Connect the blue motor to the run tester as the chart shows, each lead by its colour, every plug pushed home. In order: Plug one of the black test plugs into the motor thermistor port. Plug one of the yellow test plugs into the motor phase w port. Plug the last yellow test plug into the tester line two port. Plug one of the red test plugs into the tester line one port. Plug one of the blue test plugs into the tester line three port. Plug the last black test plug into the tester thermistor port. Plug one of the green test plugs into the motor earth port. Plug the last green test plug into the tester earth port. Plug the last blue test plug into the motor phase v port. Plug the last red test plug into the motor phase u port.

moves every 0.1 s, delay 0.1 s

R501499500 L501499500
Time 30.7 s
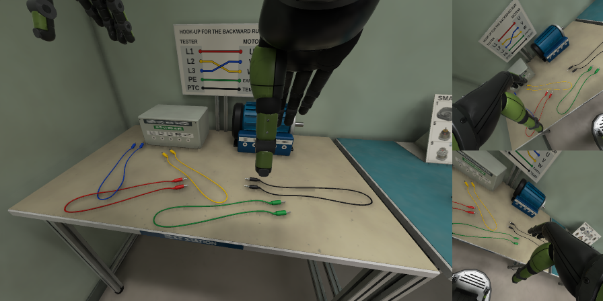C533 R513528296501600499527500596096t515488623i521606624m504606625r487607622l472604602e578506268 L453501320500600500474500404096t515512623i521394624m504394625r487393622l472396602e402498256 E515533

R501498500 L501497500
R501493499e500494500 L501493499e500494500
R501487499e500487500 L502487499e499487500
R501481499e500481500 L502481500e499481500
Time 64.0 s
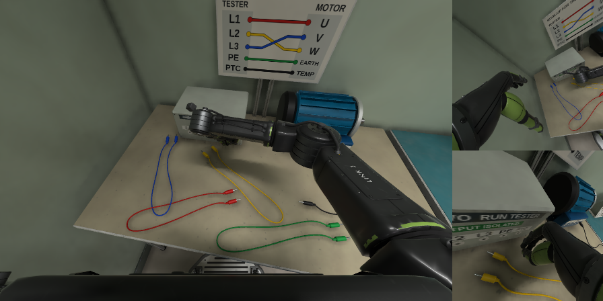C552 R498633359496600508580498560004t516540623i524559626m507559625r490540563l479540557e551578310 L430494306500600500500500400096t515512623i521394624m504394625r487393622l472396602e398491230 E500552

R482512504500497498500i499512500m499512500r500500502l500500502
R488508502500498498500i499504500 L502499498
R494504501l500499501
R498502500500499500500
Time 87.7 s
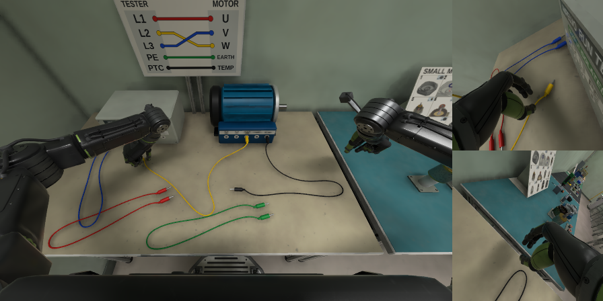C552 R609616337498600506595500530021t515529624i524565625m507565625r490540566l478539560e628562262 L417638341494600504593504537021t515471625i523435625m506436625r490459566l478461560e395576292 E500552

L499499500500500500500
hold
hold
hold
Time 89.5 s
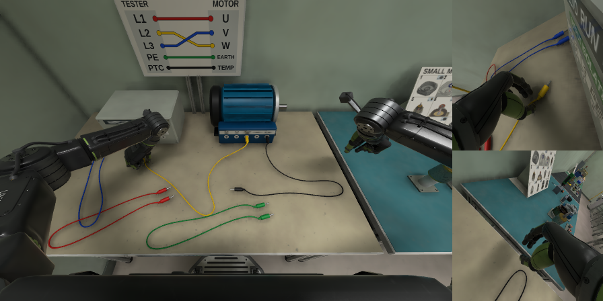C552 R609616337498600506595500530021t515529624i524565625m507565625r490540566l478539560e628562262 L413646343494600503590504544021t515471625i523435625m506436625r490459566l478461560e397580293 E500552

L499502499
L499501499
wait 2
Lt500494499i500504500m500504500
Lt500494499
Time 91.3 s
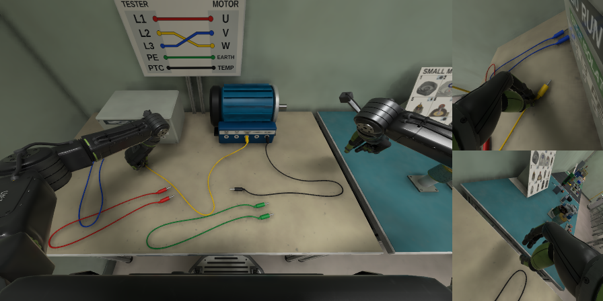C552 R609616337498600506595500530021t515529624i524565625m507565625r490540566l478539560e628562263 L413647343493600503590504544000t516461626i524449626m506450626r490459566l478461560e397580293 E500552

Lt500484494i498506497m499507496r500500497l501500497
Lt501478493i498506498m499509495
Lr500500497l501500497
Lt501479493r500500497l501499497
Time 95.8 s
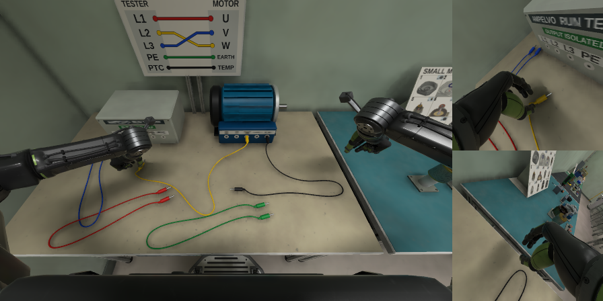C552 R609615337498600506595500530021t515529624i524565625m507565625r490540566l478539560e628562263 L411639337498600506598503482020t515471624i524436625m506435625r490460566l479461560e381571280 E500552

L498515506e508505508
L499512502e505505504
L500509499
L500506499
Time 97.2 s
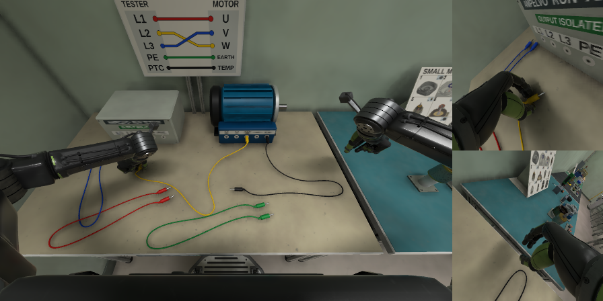C552 R609616337498600506595500530021t515529624i524565625m507565625r490540566l478539560e628562263 L410647339498600506599503486019t515470624i524436625m506436625r490460566l479461560e385575282 E500552

Lt500496500i500505500m500505500
Lt500495500i500505500m500505500
Li500505500m500505500
Lt500498500i500502500m500501500
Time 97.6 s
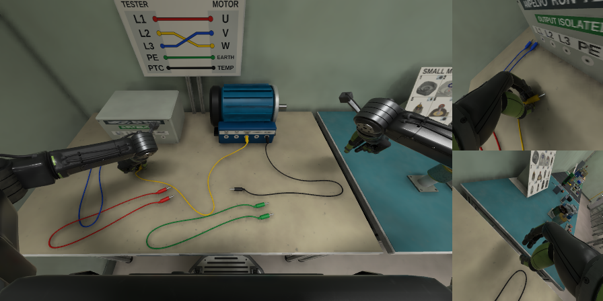C552 R609616337498600506595500530021t515529624i524565625m507565625r490540566l478539560e628562263 L410647339498600506599503485011t515468625i524442626m506442626r490460566l479461560e385575283 E500552

Lt501492497i499503498m500503498r500500499l500500499
Lt502485495i499505498m500505497r500500497l500500498
Lt502480493i498507497m499508496l500500497
Lt502482494r500500497
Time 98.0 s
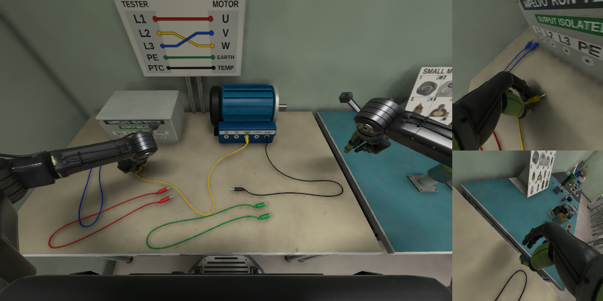C552 R609616337498600505595500530021t515529624i524565625m507565625r490540566l478539560e628562263 L411647339498600506599503485009t515467624i524444625m506443625r490460565l479461559e385575283 E500552

Li498508497r500500497l501500497
L498500499t502482494i499509497m500508496r500500497
L498495499t502481493m500508496r500500497l501499498
L499488499t502480493r500500497l500500498
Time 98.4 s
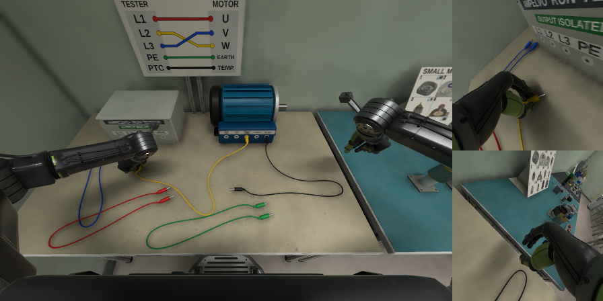C552 R609616337498600506595500530021t515529624i524565625m507565625r490540566l478539560e628562263 L410647339498600506599503485007t515466624i523443625m506444625r490460562l479461555e385575282 E500552

L500477499t501486496i498507498m500506498l500500498
L498470499501499500500m500506497r500499497l500500498
L493473503504498497500i498507497l500499498
L487482508508496493500
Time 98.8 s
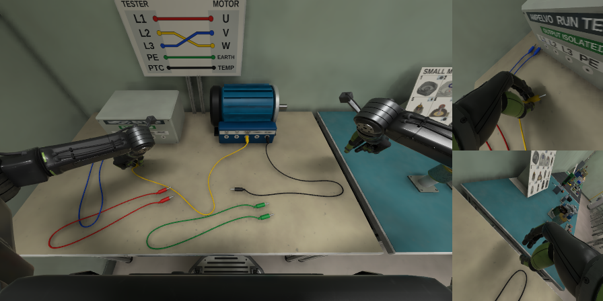C552 R609616337498600505595500530021t515529624i524565625m507565625r490540566l478539560e628562262 L410639339497600507599503486007t515466624i524443626m506444625r490460559l479461553e383572281 E500552

L482490511510494491500
L480495512510494491500r499499499l500499499e489493486
L481499513510494491500
L482501512510494492500
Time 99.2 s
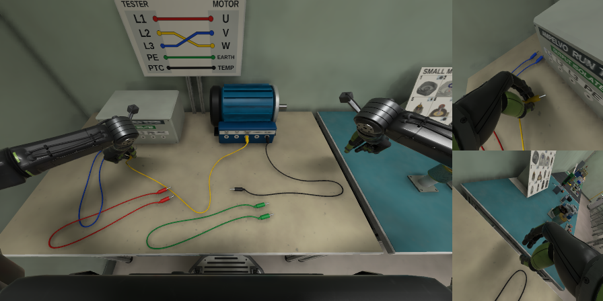C552 R609615337498600506595500530021t515529624i524565625m507565625r490540566l478539560e628562263 L404634344508598520600493493007t515466624i523444625m507444625r490459557l479460552e378569275 E500552

L485503509508495494500t502485495r500498499l500499500
L489503506506496495500t502486496
L494502504504497497500
hold
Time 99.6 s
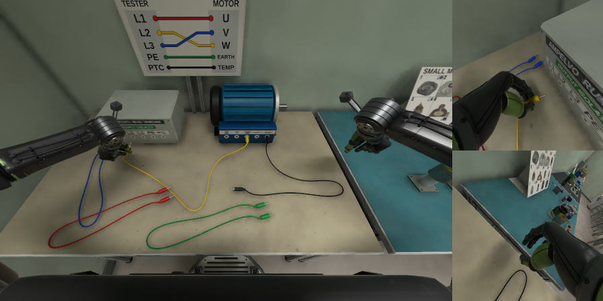C552 R609615337498600506595500530021t515529624i524565625m507565625r490540566l478539560e628562263 L398635349516593532599484500007t515466624i523444625m507444625r490457556l478458551e376568271 E500552

L500500500501500500500
L500499499501500500500
hold
hold
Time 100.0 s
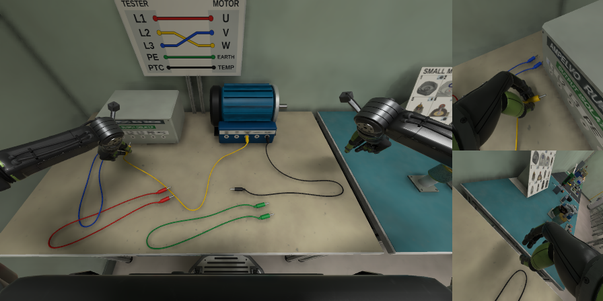C552 R609615337498600505595500530021t515529624i524565625m507565625r490540566l478539560e628562262 L397635350516593534598483501007t515466625i523444625m507444625r490457556l478458551e375569271 E500552

hold
L498500507492498499500
L497501514485496499500
L497500518482495499500t502485495
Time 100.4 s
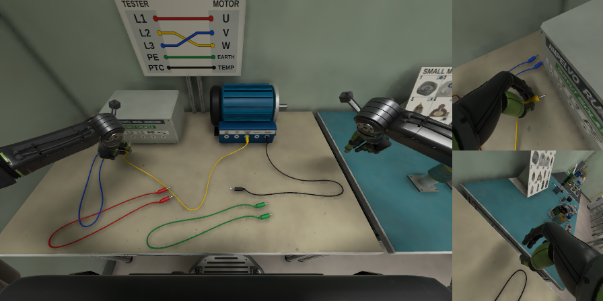C552 R609615337498600506595500530021t515529624i524565625m507565625r490540566l478539560e628562263 L397636352516595528598482504007t515466625i523444625m507444625r490457556l478458551e377569273 E500552

L497500518482495499500t502486495i499506498m499506498
L497499515488497499500
L498499511494499499500
L498499506498499500500
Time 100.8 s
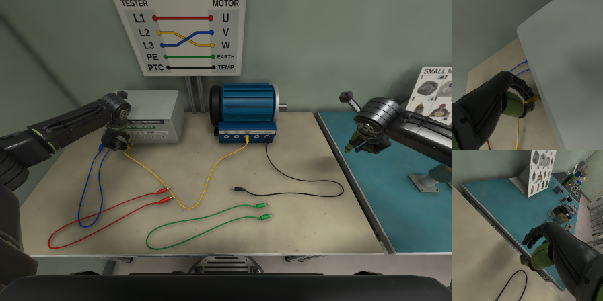C552 R609615337498600505595500530021t515529624i524565625m507565625r490540566l478539560e628562262 L395636358517598507597482514007t515466624i524443625m506444625r490457556l478458551e386570286 E500552

L499499504
L499499503
L499499503
L500499502500500500500
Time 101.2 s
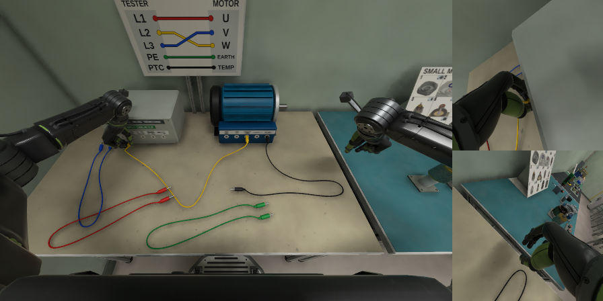C552 R609615337498600506595500530021t515529624i524565625m507565625r490540566l478539560e628562262 L395636361517598506597483515007t515466624i524443625m506444626r490457556l478458551e389570289 E500552

L500499502
hold
hold
hold
L500498501t502483494i498509497m500509496
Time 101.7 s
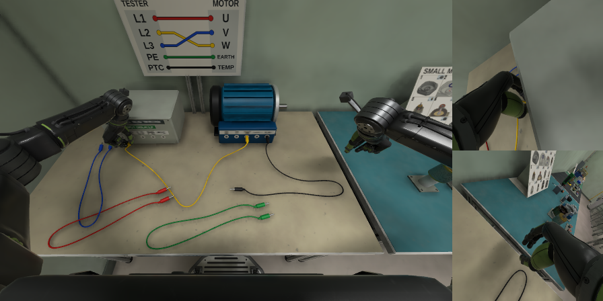C552 R609615337498600505595500530021t515529624i524565625m507565625r490540566l478539560e628562262 L395636362517598506597482515007t515466624i524443625m506443626r490457556l478458551e390570290 E500552

L500498503t502482494
L500498505
L500498505
Lt503479493i498510496m499510495
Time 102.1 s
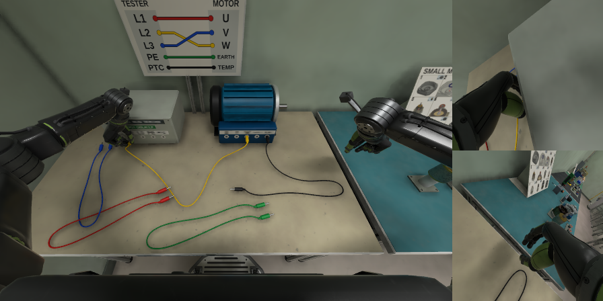C552 R609615337498600506595500530021t515529624i524565625m507565625r490540566l478539560e628562262 L395636363517598506597483515007t514465624i523444625m506443626r490457556l478458551e391570291 E500552

Lt504477491i498511495m499512494
Lt504475490i498513495m499513493
Lt504474489
Lt504471487i497515494m499515492
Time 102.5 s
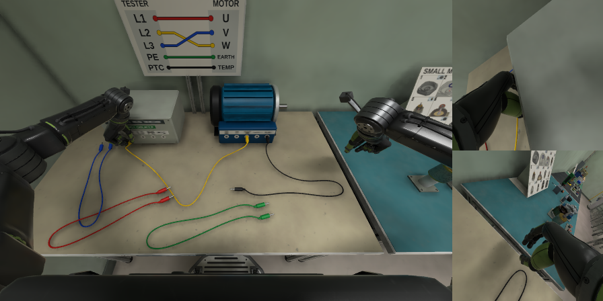C552 R609615337498600505595500530021t515529624i524565625m507565625r490540566l478539560e628562262 L395636364517598506597483515006t514465624i524444625m506444626r490457556l478458551e392570291 E500552

L501498501501499500500t505469486m499516492
L501498503501498500500i496516493
L501499504502498500500t505471488i497514494m502514493
L500499504t505476491i498512496m504510495
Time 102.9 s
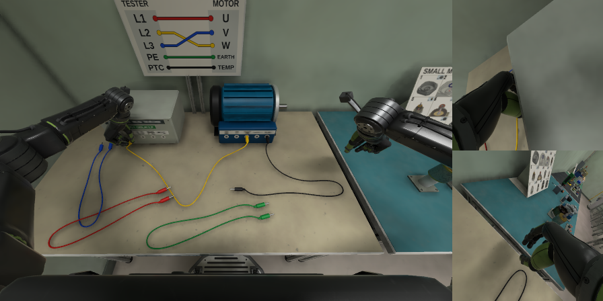C552 R609615337498600506595500530021t515529624i524565625m507565625r490540566l478539560e628562263 L395636365516598507597483516004t513465624i523445625m501446625r490457556l478458551e392570292 E500552

L500499507503499500500t505481494i499509497m504508497r500501501l501501501
L500498511503499499500t504487496i499507498m502507497r500501502l501501502
L501498512503499499500r500501503l501501503
L502499511
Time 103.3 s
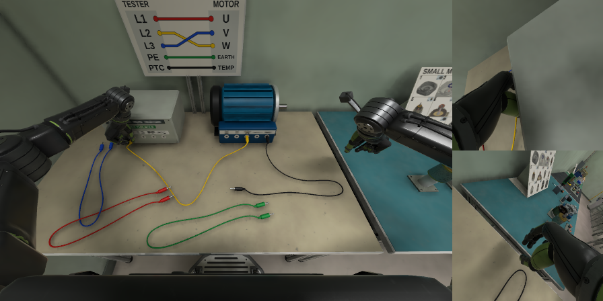C552 R609615338498600506595500530021t515529624i524565625m507565625r490540566l478539560e628562264 L395636367516598509597482518005t512465624i524445626m505444626r490458557l479459552e394571294 E500552

L502499504502501500500t504484495i498508497m501509496r500501502e499496500
L501499499502502500500t504483495
L500499498502503500500t504482494i498509496m500510495
L500499498501503500500i498510496
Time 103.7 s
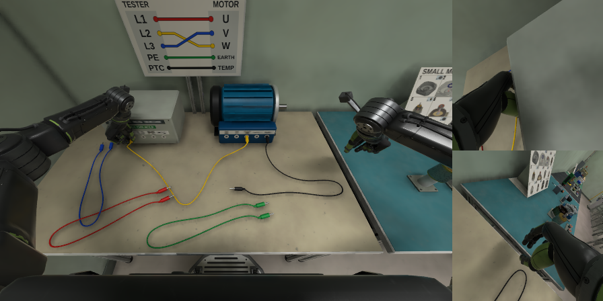C552 R609615338498600506595500530021t515529624i524565625m507565625r490540566l478539560e628562263 L395636367516598510597482517005t513465624i524445626m506444626r490459560l479459554e393570293 E500552

L500499498t503480493m499511495
Lt502479492i498511496r500499499
Lt503478492i497511496m500511495
Lt503477491i497512495m500512494r500499498l500500499
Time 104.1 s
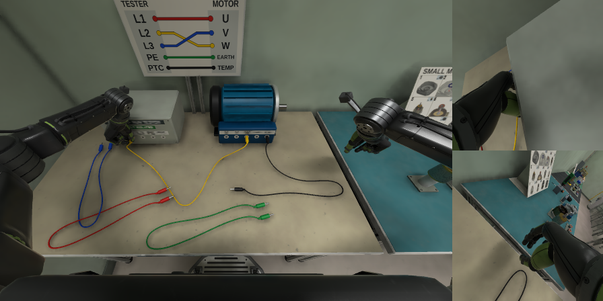C552 R609616337498600505595500530021t515529624i524565625m507565625r490540566l478539560e628562262 L395636366516598510597482515005t514465625i525445626m505445626r490458559l479459554e392570291 E500552

hold
L500499499500501500500t503484494i498507497m500507496r500500501l501500500
Lt501496498i499497499m501498498r500502503l500500503
Lt501506500i500491500m501491500r500501503l500501504
Lt500507500i500491500m500491500r500503504l500501503
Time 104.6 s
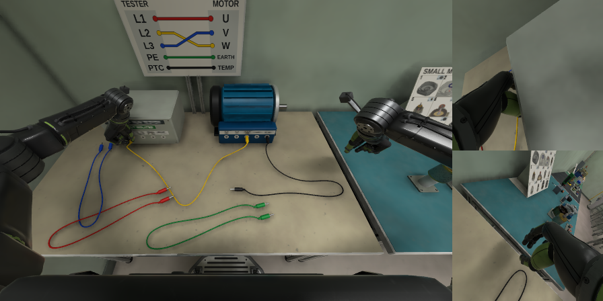C552 R609616337498600505595500530021t515529624i524565625m507565625r490540566l478539560e628562262 L395636366516598510597482514006t515465624i524444626m506444625r490458560l479459554e391570291 E500552

Lt500508500i500493500m500491500r500502503
Lt500504500m500497500r500501503l500500502
Lt500501500i499500500
hold
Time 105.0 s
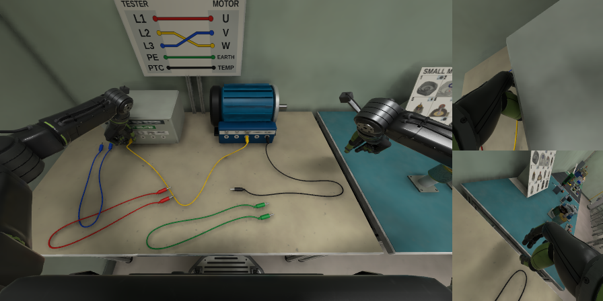C552 R609615337498600505595500530021t515529624i524565625m507565625r490540566l478539560e628562262 L395636366516598510597482514023t515472624i524435625m506434625r490461564l479460557e391570291 E500552

L500497498t500499500i500501500m500501500r500499501
L500493497500499500500r500499501l501501501
L499481494
L500472489500501501500
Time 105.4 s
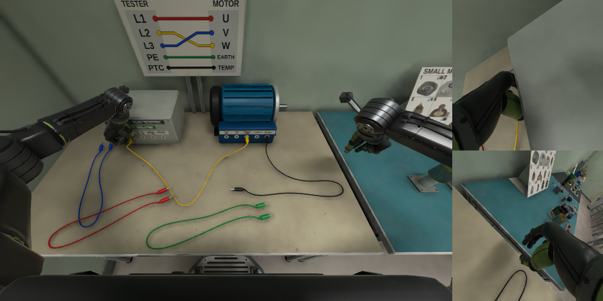C552 R609615337498600505595500530021t515529624i524565625m507565625r490540566l478539560e628562262 L395635365516598510597482514021t515472624i524436625m506435625r490460565l478460559e391569291 E500552

L509479480500509502500
L520492472500517503500
L526500468499521503500
L526500468499522504500e486496483
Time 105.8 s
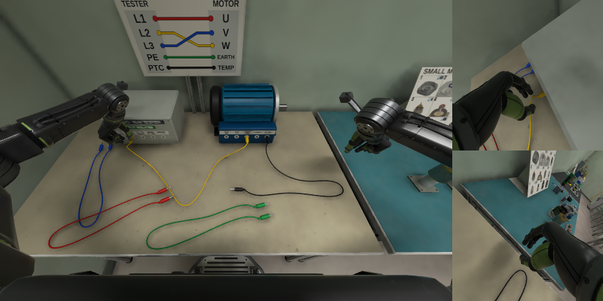C552 R609615337498600506595500530021t515529624i524565625m507565625r490540566l478539560e628562262 L399627358515599509599485502021t515471624i524436625m506435625r490460566l479461560e384566284 E500552

L526500468500522504500e488495485
L527501468500522503500
L527502467500522503500
L526502468501521503500
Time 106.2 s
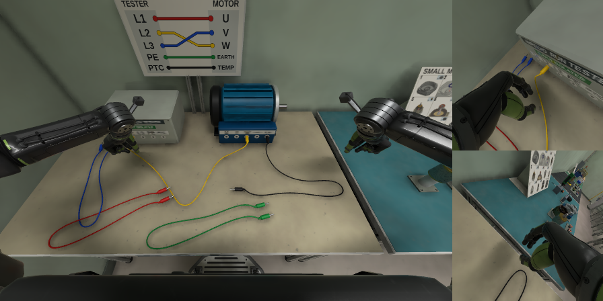C552 R609615337498600505595500530021t515529624i524565625m507565625r490540566l478539560e628562262 L411628344511599504595491469021t515471624i524436625m506435625r490460566l479461560e379565277 E500552

L525503468501521503500
L525505468502521503500
L526507468502521503500
L526508468502522503500
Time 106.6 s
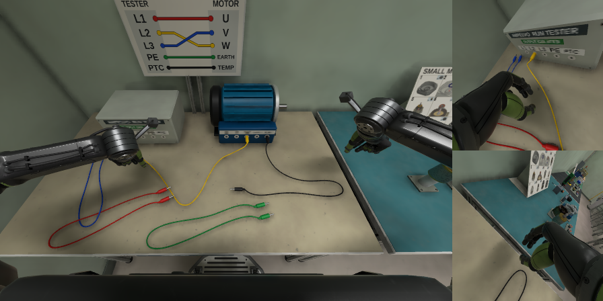C552 R609615337498600506595500530021t515529624i524565625m507565625r490540566l478539560e628562263 L422629330507600503580496440021t515471624i524436625m506435625r490460566l479461560e376566272 E500552

L524511469502522503500
L523513471502521502500e499506495
L519514476502517501500e501505498
L513513482502513501500
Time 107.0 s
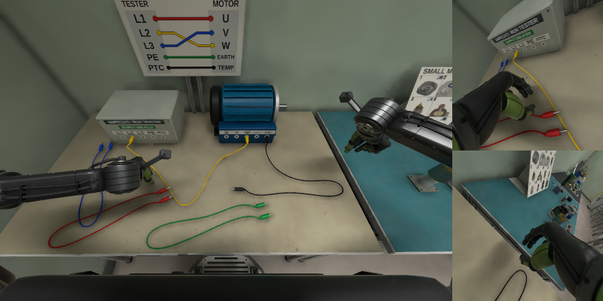C552 R609615337498600506595500530021t515529624i524565625m507565625r490540566l478539560e628562263 L433634317504600505557502418021t515471624i524436625m506435625r490460566l479461560e374569269 E500552

L507508490501508500500
L503504496500504500500
L501501498
hold
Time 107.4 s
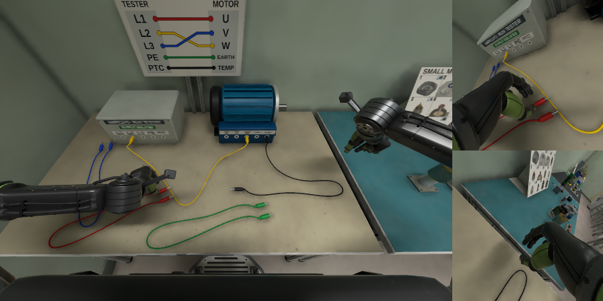C552 R609616337498600505595500530021t515529624i524565625m507565625r490540566l478539560e628562263 L437638312504600506545504411021t515471624i524436625m506435625r490460566l479461560e374570268 E500552

hold
L502507499500499500500
L504515499500498500500
L503517499
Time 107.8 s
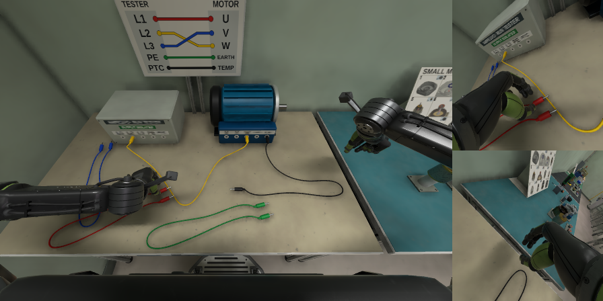C552 R609616337498600506595500530021t515529624i524565625m507565625r490540566l478539560e628562263 L438641312504600506545503411021t515471624i524436625m506435625r490460566l479461560e375571269 E500552

L501514500
L499510499
L499506499
L500504499
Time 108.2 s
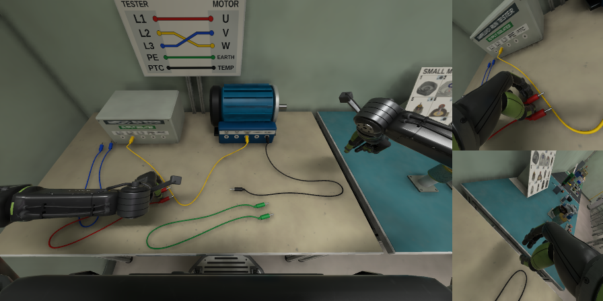C552 R609616337498600505595500530021t515529624i524565625m507565625r490540566l478539560e628562263 L438646312503600506546503411021t515471624i524436625m506435625r490460566l479461560e377575271 E500552

L500503499
hold
hold
L499501500t501496500i500504500m500505500
L499500500
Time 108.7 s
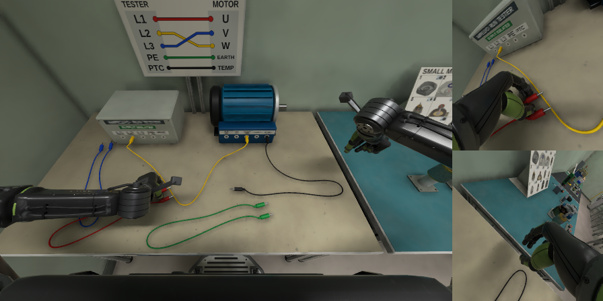C552 R609616338498600506595500530021t515529624i524565625m507565625r490540566l478539560e628562263 L438647312504600506546503411020t514471624i524436625m506435625r490460566l479461560e377576271 E500552

Li500505500m500505500
Lt500495500i500505500m500505500
Lt500496500i500505500m500505500
Lt500495500i500505500m500505500
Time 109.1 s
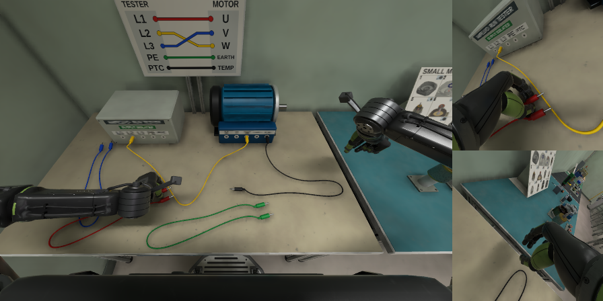C552 R609616338498600505595500530021t515529624i524565625m507565625r490540566l478539560e628562263 L438647312504600505546503411013t515468624i524441625m506441625r490460566l479461560e377575271 E500552

Lt501496499i499501499m500501499
Lt501489496i499504498m499504497r500500498l500499498
Lt502482494i498506497m499506496r500500497l500500497
Lt502482494m499507497
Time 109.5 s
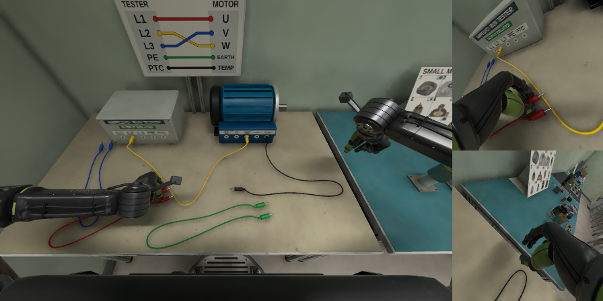C552 R609616338498600506595500530021t515529624i524565625m507565625r490540566l478539560e628562263 L438647312504600506546503411010t515467624i524443625m506443625r490460565l479461559e377575271 E500552

Li498508497m500508497r500500497l501500497
Lr500500497
L498500499t502482494i499509497m500508496l501499498
L493498496t502481493m499509496r500500497l500500498
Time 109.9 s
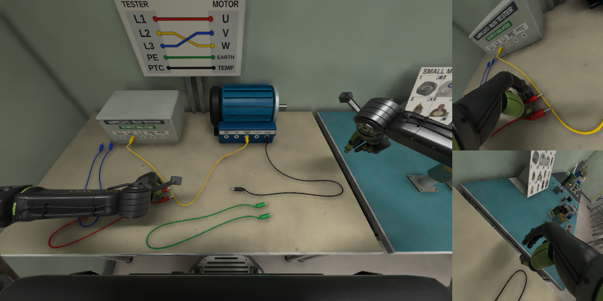C552 R609616338498600506595500530021t515529624i524565625m507565625r490540566l478539560e628562263 L438647312504600506546503411008t515466624i523443625m506443625r491460561l479461555e377575271 E500552

L488495493t502480493l500500498
L486489492r499499497l500500498
L487483493
L492476495
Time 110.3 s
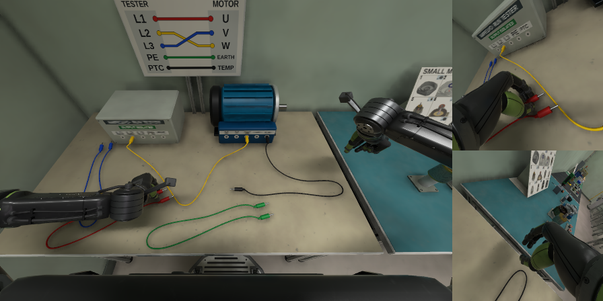C552 R609616337498600505595500530021t515529624i524565625m507565625r490540566l478539560e628562263 L434645310503600506546503411008t515466624i524443625m506443625r491460558l479460553e374573266 E500552

L495472498500499499500r500499499l500499499
L488473507500492497500
L479475516500485495500
L473479521500482494500t501481493r500499499l500499499
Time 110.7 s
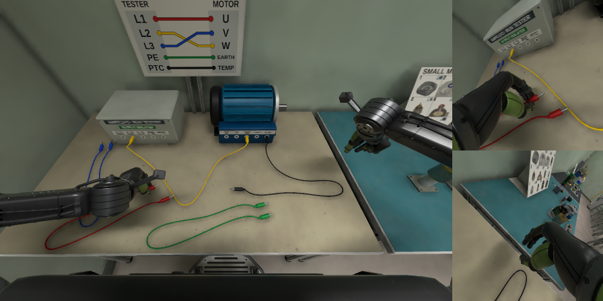C552 R609616337498600506595500530021t515529624i524565625m507565625r490540566l478539560e628562263 L430634311505600506551503414008t515466624i524443625m506443625r490459557l479459552e370567260 E500552

L470484522500481494500e497488493
L470488523501481494500e498490496
L470491524502481494500
L469494524502481494500
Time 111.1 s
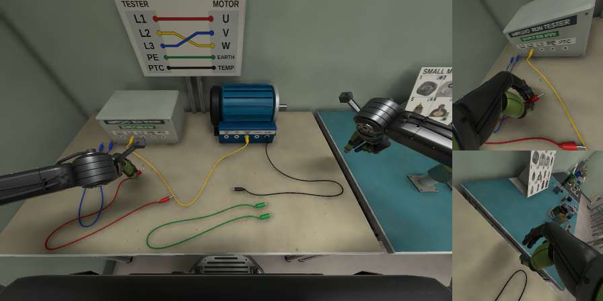C552 R609615337498600505595500530021t515529624i524565625m507565625r490540566l478539560e628562263 L418627321512599509573497431008t515466624i524443625m506443625r490458556l478458551e369562257 E500552

L468496524502481494500
L469499524502481495500
L469501524503480495500
L470504524504480495500
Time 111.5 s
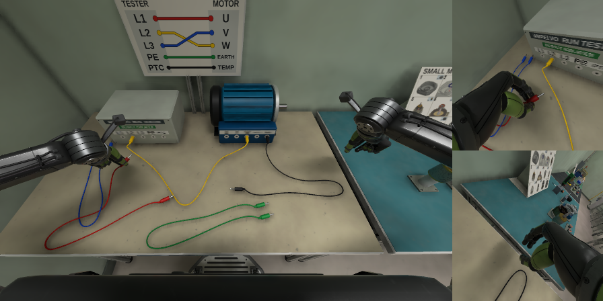C552 R609615337498600506595500530021t515529624i524565625m507565625r490540566l478539560e628562263 L405626332517597516589491455008t515466624i524443625m506443625r490458556l478458551e369561257 E500552

L471507523504481495500
L471511522504481495500
L473513521504481496500
L479514516504484497500
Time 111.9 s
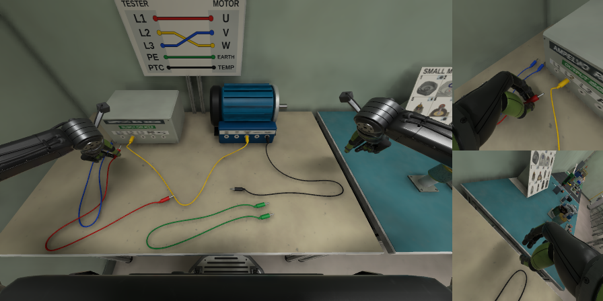C552 R609615337498600506595500530021t515529624i524565625m507565625r490540566l478539560e628562263 L392629343519595526597485482008t515466624i524443625m506443625r490458556l478458551e370563261 E500552

L485512511504488498500e505503511
L491507506502493499500
L496503502501497500500
hold
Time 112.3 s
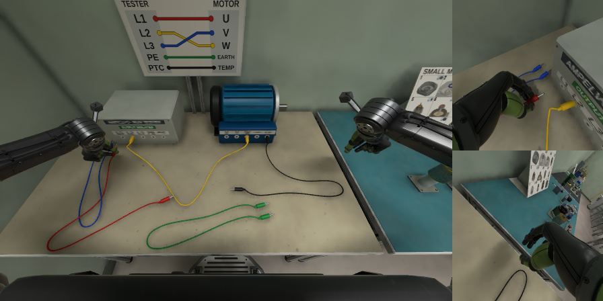C552 R609615337498600506595500530021t515529624i524565625m507565625r490540566l478539560e628562262 L385635349517593534598482500008t515466624i524443625m506443625r490458556l478458551e372564265 E500552

hold
hold
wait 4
L501499500
hold
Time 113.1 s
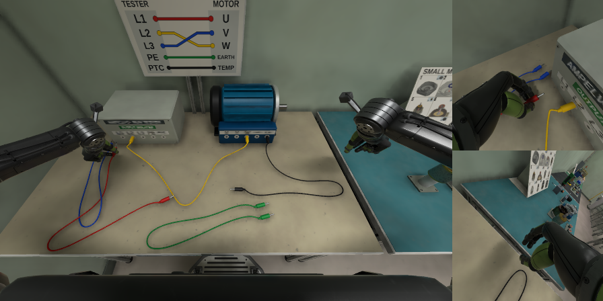C552 R609616337498600505595500530021t515529624i524565625m507565625r490540566l478539560e628562263 L384635349516593534598483500008t515466624i524443625m506443625r490458556l478458551e372565265 E500552

L501498499
hold
hold
L499500508493500500500
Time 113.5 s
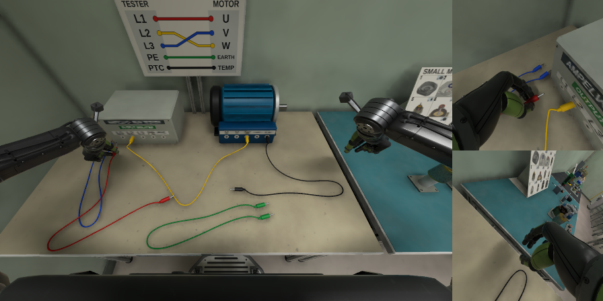C552 R609616337498600505595500530021t515529624i524565625m507565625r490540566l478539560e628562263 L385635349516593534598483500008t515466624i524443625m506443625r490458556l478458551e372565265 E500552

L499501517486501500500
L500500521483501499500
L500500521483501499500
L500499517488501500500
